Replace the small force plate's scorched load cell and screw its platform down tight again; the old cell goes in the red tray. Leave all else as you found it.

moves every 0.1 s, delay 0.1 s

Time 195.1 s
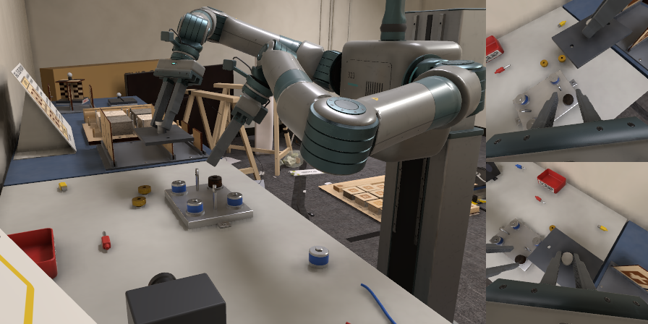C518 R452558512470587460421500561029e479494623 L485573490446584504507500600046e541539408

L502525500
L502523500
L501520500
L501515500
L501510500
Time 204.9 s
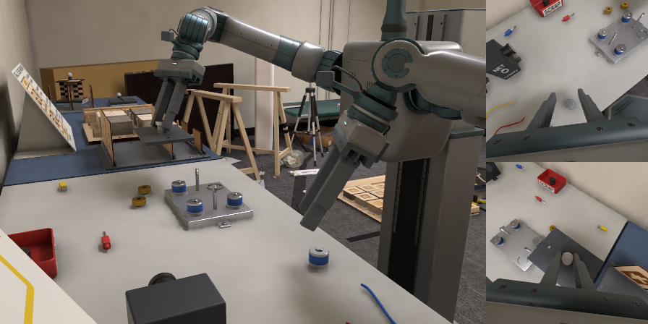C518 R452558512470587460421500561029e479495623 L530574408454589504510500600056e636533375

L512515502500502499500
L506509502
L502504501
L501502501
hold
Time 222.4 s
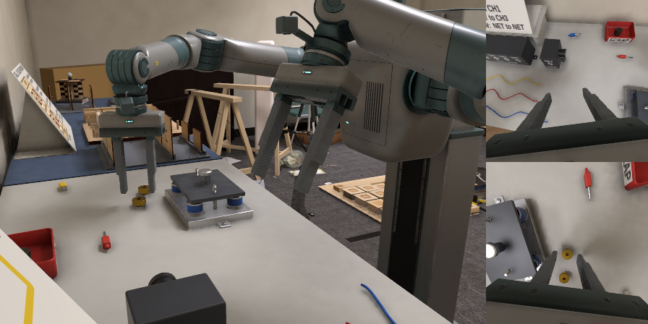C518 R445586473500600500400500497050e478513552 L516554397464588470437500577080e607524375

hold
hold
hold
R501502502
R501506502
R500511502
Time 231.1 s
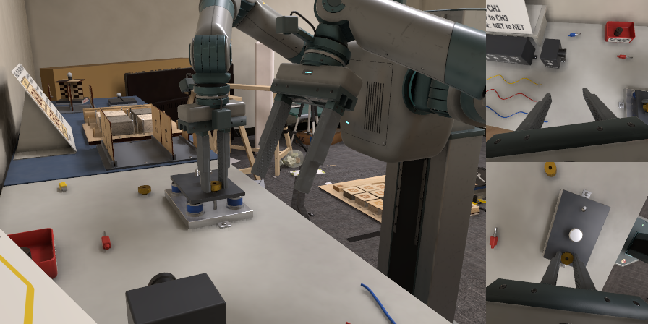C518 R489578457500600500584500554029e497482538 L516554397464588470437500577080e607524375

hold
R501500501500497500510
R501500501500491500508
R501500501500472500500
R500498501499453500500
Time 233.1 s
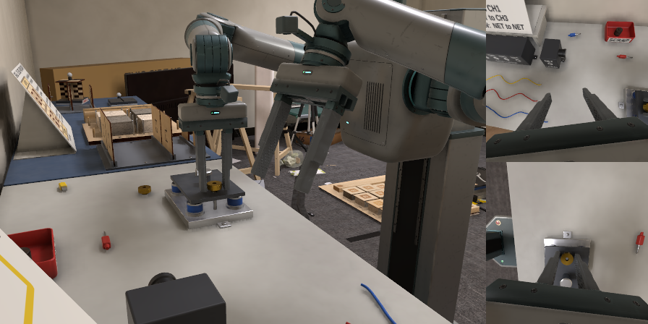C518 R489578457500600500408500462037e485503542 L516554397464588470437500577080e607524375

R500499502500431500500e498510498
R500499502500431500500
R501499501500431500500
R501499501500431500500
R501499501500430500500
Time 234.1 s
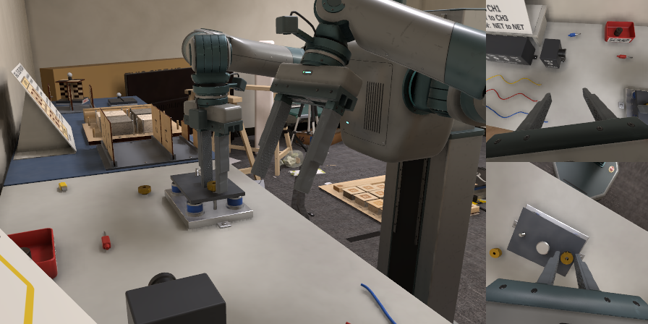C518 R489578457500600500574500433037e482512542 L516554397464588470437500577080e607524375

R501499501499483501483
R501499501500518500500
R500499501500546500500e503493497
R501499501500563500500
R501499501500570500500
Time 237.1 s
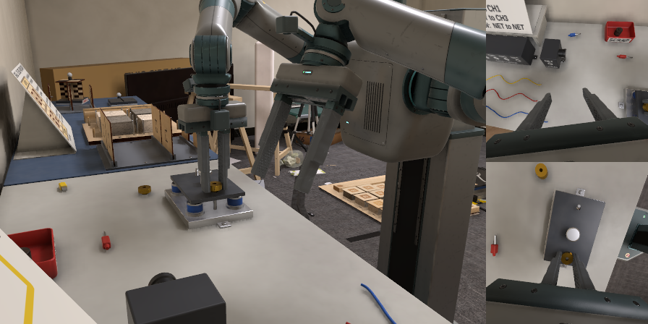C518 R489579457500600500591500542027e497482538 L516554397464588470437500577080e607524375

hold
hold
hold
R501499501500497500510
R501499501500491500500
R501499501500471500500
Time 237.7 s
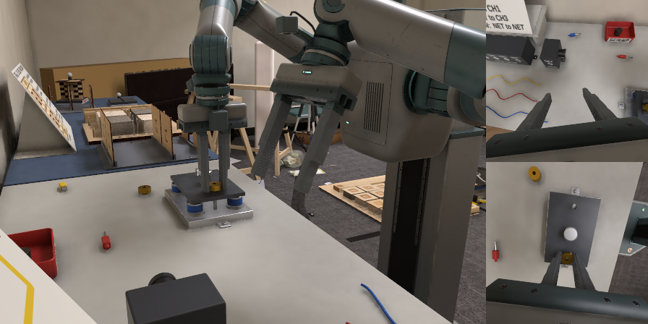C518 R489579457500600500592500538029e497482537 L516554397464588470437500577080e607524375

R500499502500451500500
R500498502500437500500
R500499502500431500500
R500499501500429500500
R500499501500429500500
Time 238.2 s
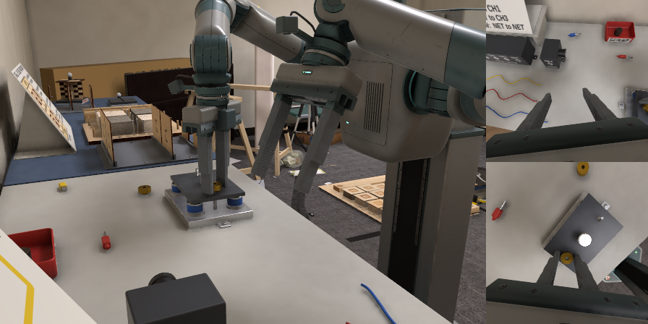C518 R489579457500600500549500587037e493487539 L516554397464588470437500577080e607524375

R500499501500429500500
R500499501499428500500
R500499501499428500500e491518502
R500499502500428500500
R501499502500429500500
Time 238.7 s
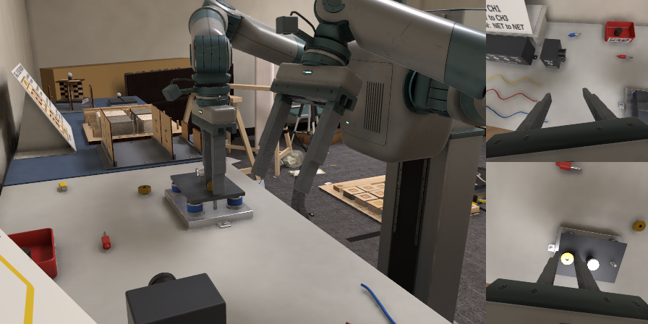C518 R489579457500600500450500586037e488495542 L516554397464588470437500577080e607524375

R501499501500429500500
R501500501500429500500
R500499501500428500500
R500499502500428500500
R501499501500428500500e497513499
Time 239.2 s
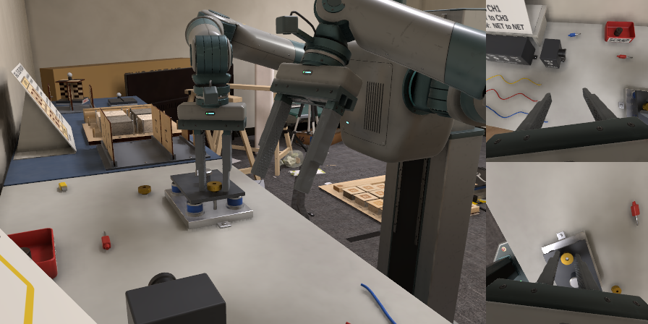C518 R489579457500600500400500500037e485502542 L516554397464588470437500577080e607524375

R501500501500429500500
R501499501500429500500
R500499502500429500500
R500499502500428500500
R500499502500428500500
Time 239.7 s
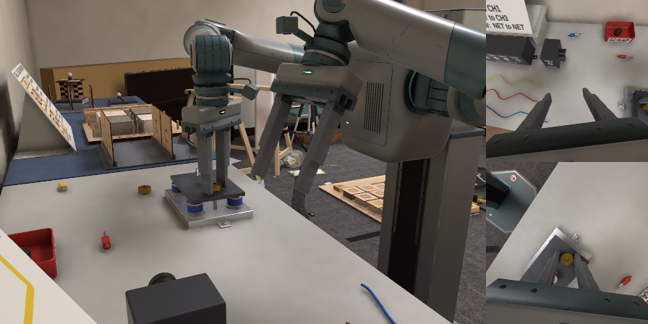C518 R489579457500600500449500414037e483507542 L516554397464588470437500577080e607524375

R501499501500428500500
R501499501500429500500e499509498
R501499501500429500500
R501499501500428500500
R501499501500432500500
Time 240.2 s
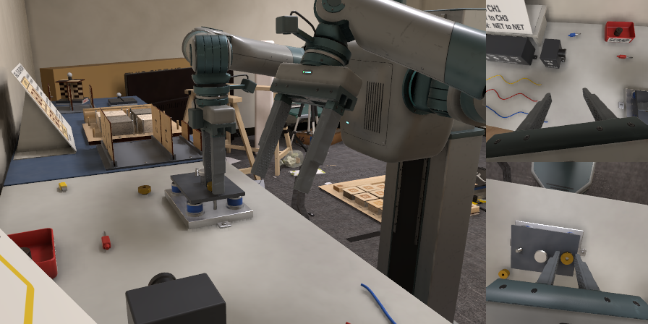C518 R489579457500600500549500413037e482511543 L516554397464588470437500577080e607523375

R501499501500454500500
R500499501500483500483
R500499501500519500500
R501499501500546500500
R501499501500563500500
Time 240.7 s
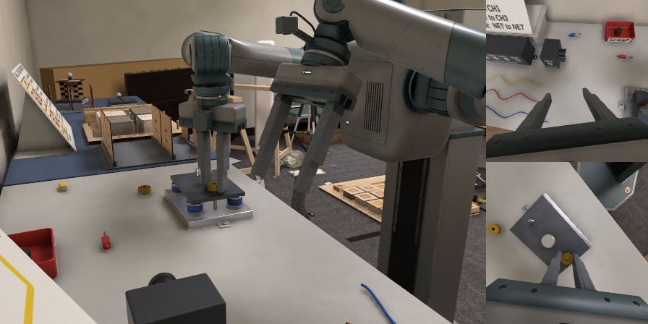C518 R489579457500600500586500449027e482513542 L516554397464588470437500577080e607523375

R501499501500569500500e503491499
R501499501500571500504
R501499501500571500500
R501499501500572500500
R501499501500572500500
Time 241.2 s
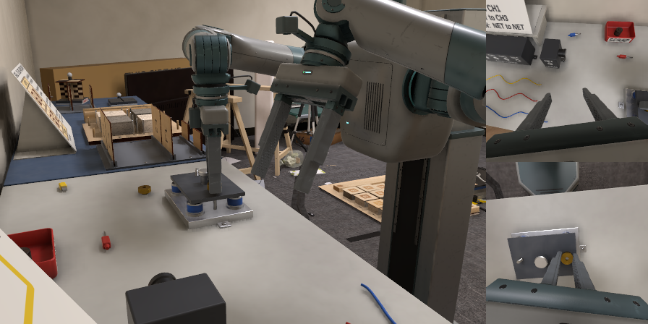C518 R488579457500600500507500400027e483509543 L516554397464588470437500577080e607524375

R501499501500572500500
R501499501500572500500
R501499501500572500500e505488497
R501499501500571500500
R501499501500571500500
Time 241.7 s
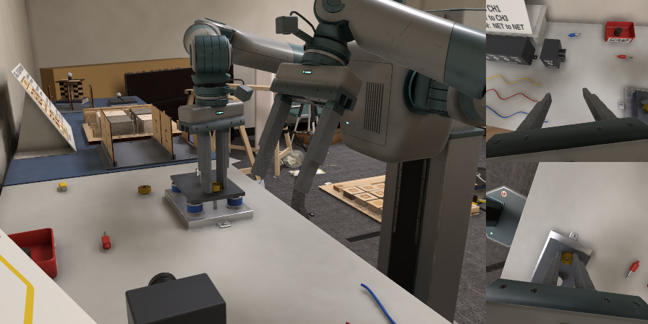C518 R489579457500600500417500444027e484505543 L516554397464588470437500577080e607524375

R501499501500572500500
R501499501500572500500
R501499501500572500500
R501499501500572500500e508485495
R501499501500572500500
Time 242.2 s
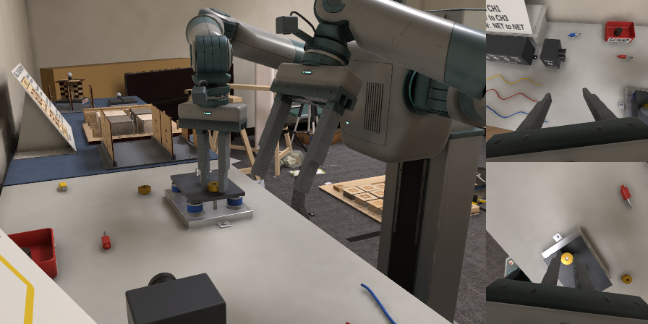C518 R489579457500600500410500543027e486499542 L516554397464588470437500577080e607524375

R501499501500572500500
R501499501500571500500
R501499501500571500500
R501499501500572500500
R501499501500572500500
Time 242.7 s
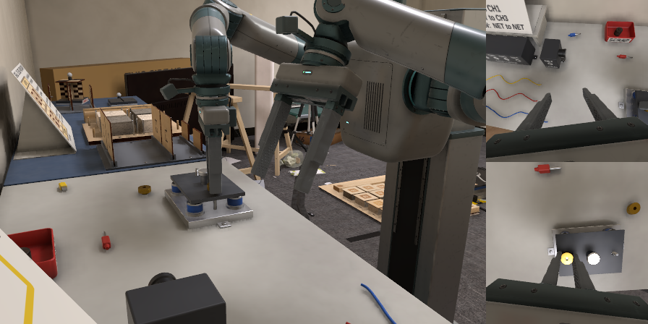C518 R489579457500600500492500600027e489492541 L516554397464588470437500577080e607524375

R501499501500572500500e514483492
R501499501500572500500
R501499501500568500500
R501499501500548500500
R501499501500526500500
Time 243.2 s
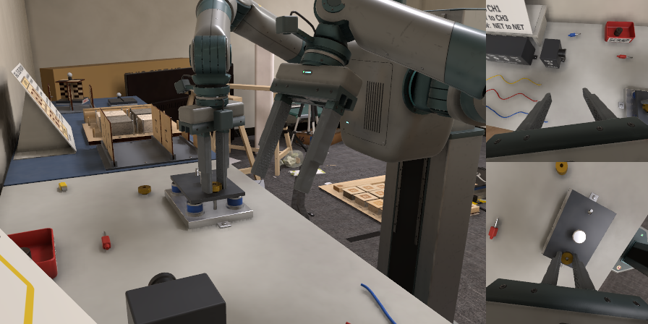C518 R489579457500600500582500557027e495484538 L516554397464588470437500577080e607524375

hold
hold
hold
hold
R501499501500497500510
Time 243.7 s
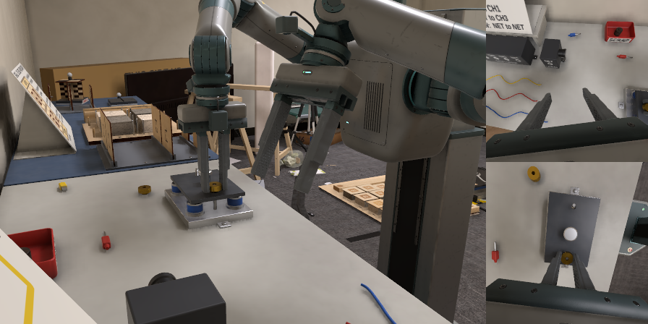C518 R489579457500600500593500537027e497482538 L516554397464588470437500577080e607524375

R501499501500490500500
R501499501500471500500
R500499501500451500500
R500499502500437500500
R500499502499431500500
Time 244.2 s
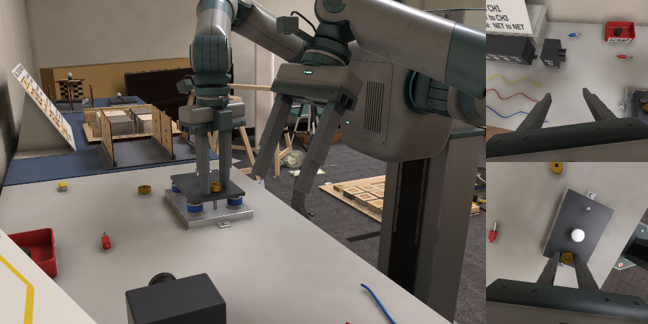C518 R489579457500600500573500568037e495485538 L516554397464588470437500577080e607524375

R500499502499429500500
R500499501499428500500
R500499501500428501500
R500499501500428501500
R500499501500428501500e493517500
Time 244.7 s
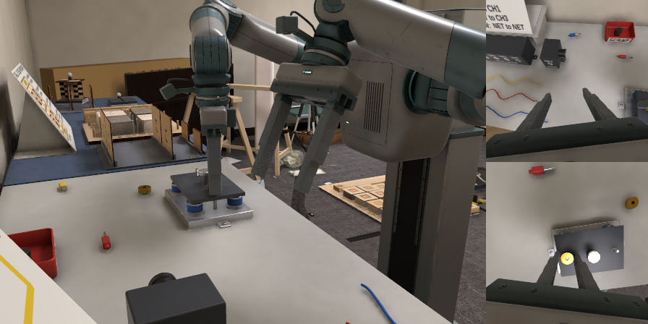C518 R489579457500600500479500598037e489493541 L516554397464588470437500577080e607523375

R501500501500429500500
R501499502500429500500
R501499501500428500500
R500499501500428500500
R501499501500428500500
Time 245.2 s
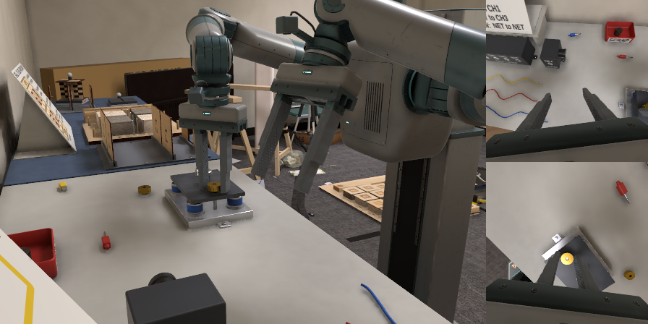C518 R489579457500600500405500531037e486500542 L516554397464588470437500577080e607524375

R500499502500429500500
R500499502500428500500e497513499
R500499501500428500500
R501499501500428500500
R501499501500429500500
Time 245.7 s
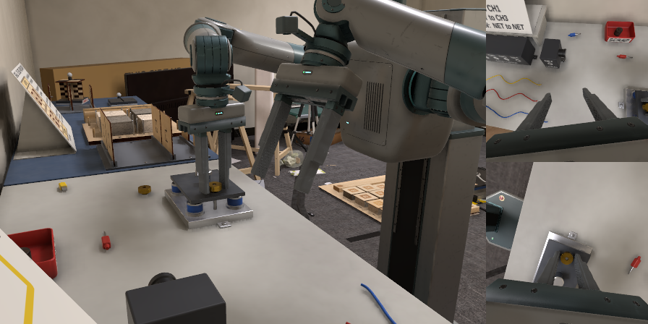C518 R488579457500600500426500433037e484505543 L516554397464588470437500577080e607524375

R501500502500429500500
R501499502500428500500
R501500501500428500500
R501499501500428500500e500508496
R500499501500428500500
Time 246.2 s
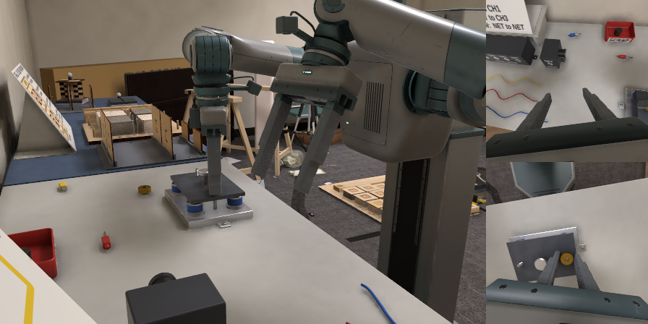C518 R489579457500600500520500402037e482510543 L516554397464588470437500577080e607524375

R500499501500428500500
R500499501500433500500
R501499502500455500500
R501499501500483501483
R501499501500518501500
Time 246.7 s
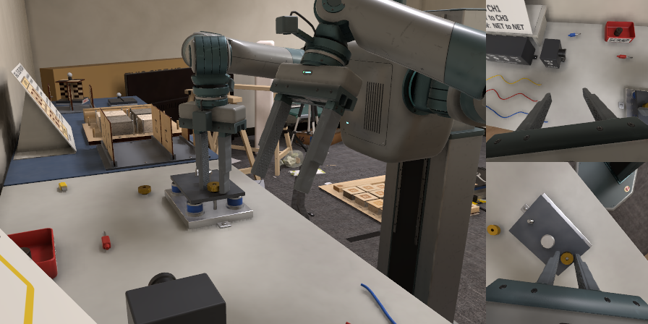C518 R489579457500600500589500454037e482513542 L516554397464588470437500577080e607524375

R501499501500545500500
R501499501500562500500
R501499501500569500500
R501499501500571500500e503490499
R501499501500572500504
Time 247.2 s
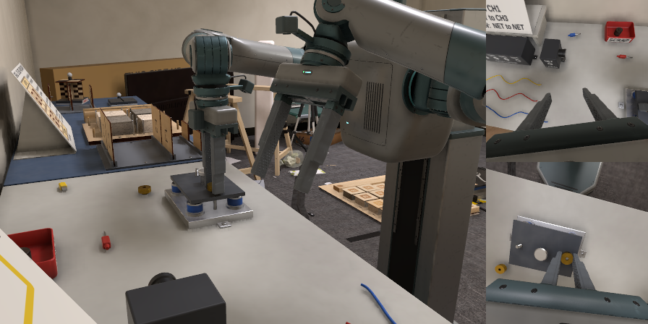C518 R489579457500600500538500408027e482512542 L516554397464588470437500577080e607524375

R501499501500572500500
R501499501500572500500
R501499501500572500500
R501499501500572500500
R501499501500572500500
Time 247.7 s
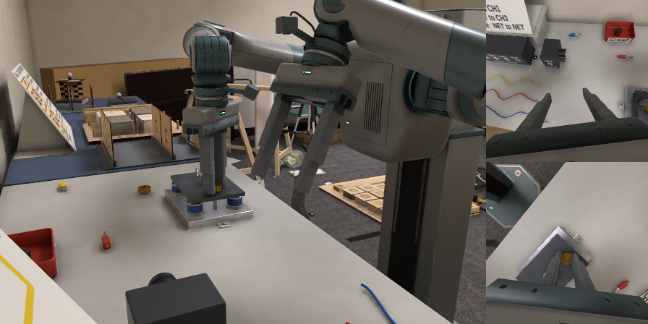C518 R489579457500600500439500421027e483507543 L516554397464588470437500577080e607524375

R501499501500572500500
R501499501500572500500e505488498
R501499501500572500500
R501499501500571500500
R501499501500571500500
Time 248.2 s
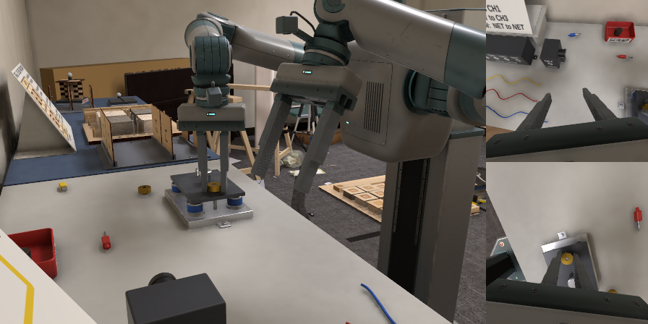C518 R489579457500600500401500513027e485502542 L516554397464588470437500577080e607524375

R501499501500572500500
R501499501500572500500e508485495
R501499501500572500500
R501499501500572500500
R501499501500572500500
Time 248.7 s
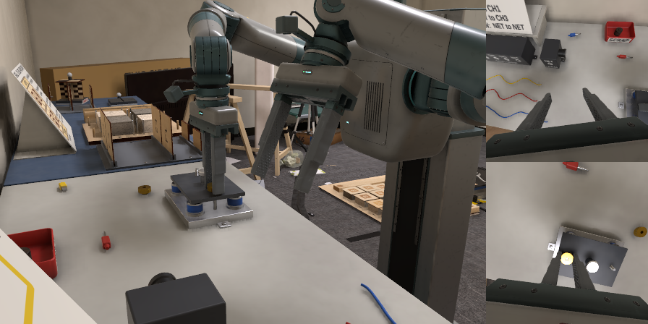C518 R489579457500600500461500592027e487496542 L516554397464588470437500577080e607523375

R501499501500571500500
R501499501500571500500
R501499501500572500500e514483492
R501499501500572500500
R501499501500568500500
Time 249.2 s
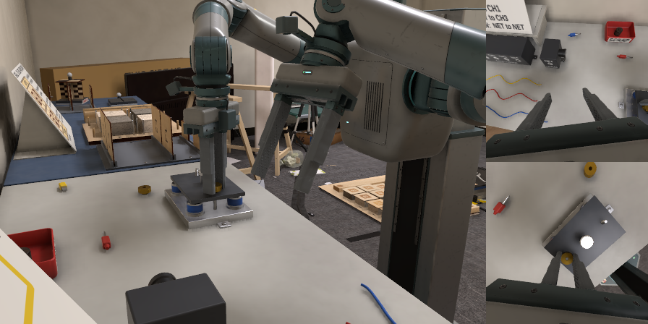C518 R489579457500600500560500580027e492489540 L516554397464588470437500577080e607523375

R501499501500549500500
hold
hold
hold
hold
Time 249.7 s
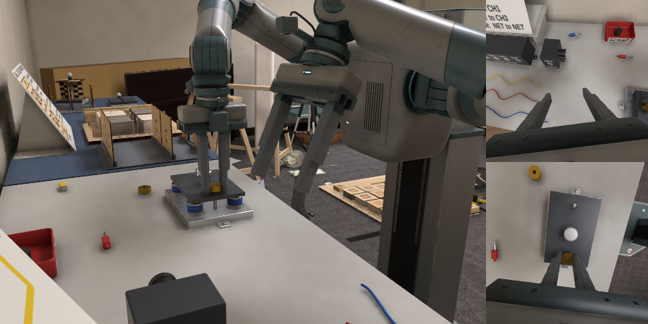C518 R489579457500600500592500538027e496483538 L516554397464588470437500577080e607524375

hold
R501499501500496500510
R501499501500489500500
R500499501500470500500
R500499502500451500500
R500499502500437500500
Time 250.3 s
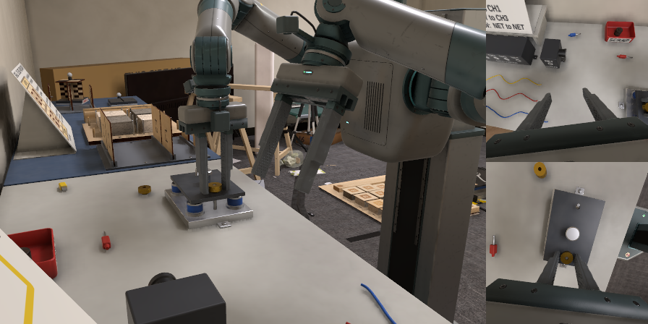C518 R489579457500600500587500550037e495485538 L516554397464588470437500577080e607524375

R500499501499431500500
R500499501500429500500
R500499501500428500500
R501499501500428500500
R500499502499428500500
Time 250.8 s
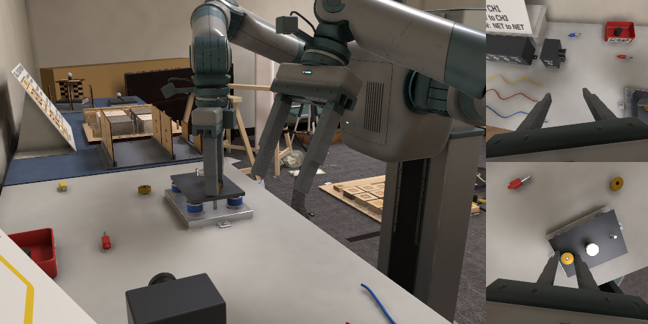C518 R489579457500600500508500600037e490492541 L516554397464588470437500577080e607524375

R500499502499428500500e493515501
R500499502499428500500
R501499501500428501500
R501499501500429500500
R501499501500429500500
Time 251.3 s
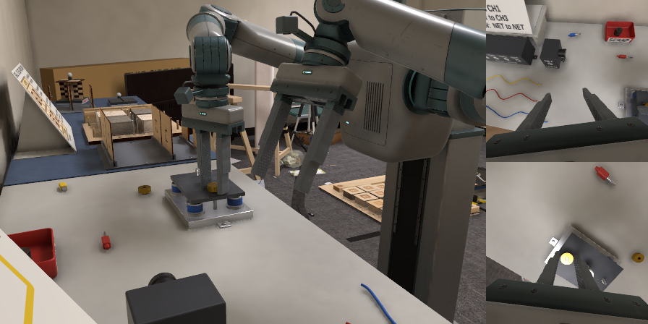C518 R489579457500600500418500557037e486499542 L516554397464588470437500577080e607524375

R500499501500429500500
R500499501500428500500
R500499502500428500500
R501499501499428500500
R501500502500428500500
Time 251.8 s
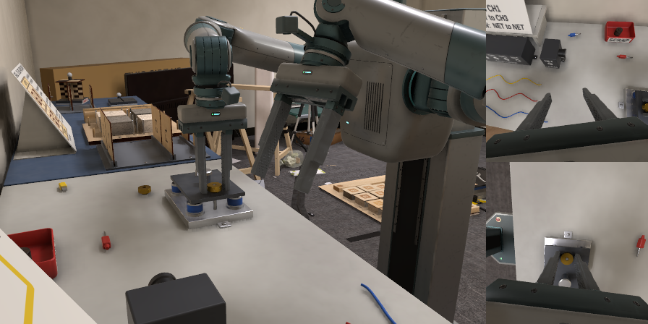C518 R489579457500600500410500457037e484505542 L516554397464588470437500577080e607524375

R501500501500428500500
R501499501500428500500e499509498
R501499501500429500500
R500498501500429500500
R501499502500428500500
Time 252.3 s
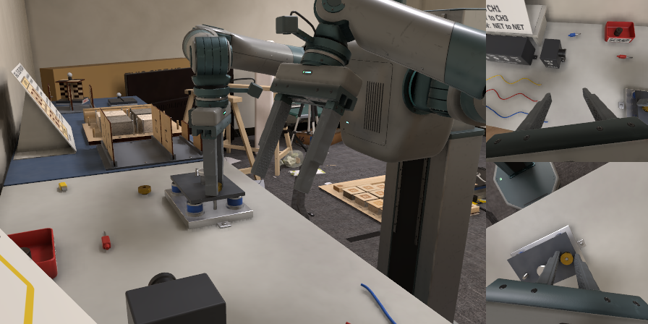C518 R489579457500600500492500400037e483510543 L516554397464588470437500577080e607523375

R500499502500428500500
R500500501500428500500
R501499501500433500500
R501499501500454501500
R501499501499482501483
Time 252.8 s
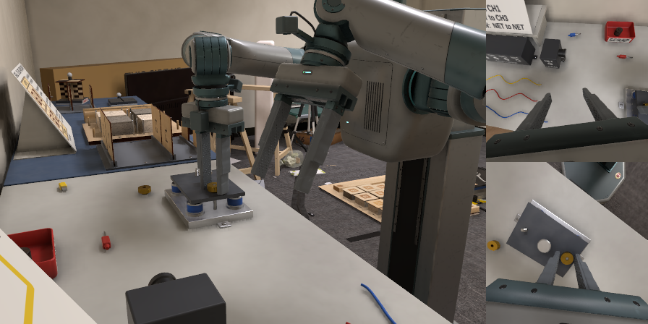C518 R489579457500600500581500442037e482514542 L516554397464588470437500577080e607523375

R501499502500517500500
R501499501500544500500
R501499501500561500500e503493498
R501499501499567500500
R501499501499569500504
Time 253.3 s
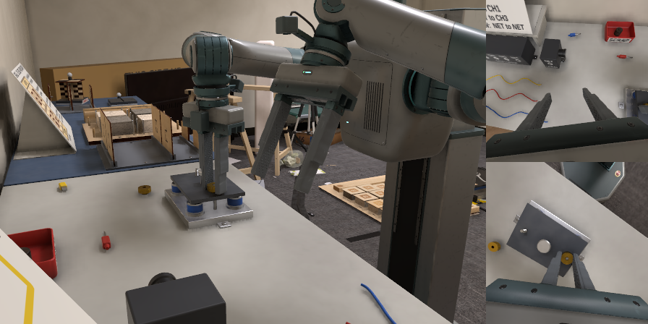C518 R488579457500600500567500426027e482513542 L516554397464588470437500577080e607523375

R501499501499569500500
R501499501499569500500
R501499501499569500500
R501499501499569500500e503489499
R501499501499569500500
